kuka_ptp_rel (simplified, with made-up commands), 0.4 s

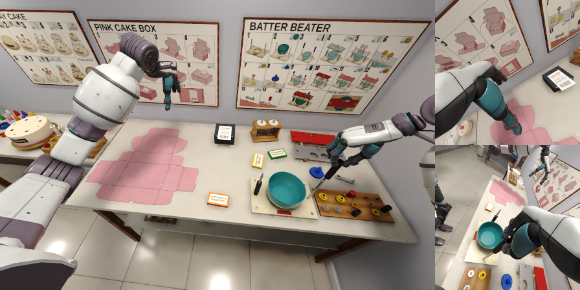R joints 23 48 4 114 88 -101 -44, 500 -362 298, 0 0 -100, 25 97 -1, 10, tips 22 42 153, 33 75 155, 9 72 154. L joints 53 39 -26 103 39 -92 28, 743 286 348, 0 0 -100, -100 0 0, 119, tips 21 13 152, 30 -130 154, 6 -130 154. Torso joints 569. Base. Camera 106 9 749, 68 8 -73, 12 -99 0

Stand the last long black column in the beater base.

R: PTP_REL {A1 -0.70, A2 1.32, A3 -1.11, A4 -0.96, A5 1.20, A6 2.61, A7 -1.01}
R: GRIP(0.0)
L: PTP_REL {A1 0.11, A2 0.01, A3 0.04, A4 0.08, A5 0.01, A6 -0.07, A7 0.02}
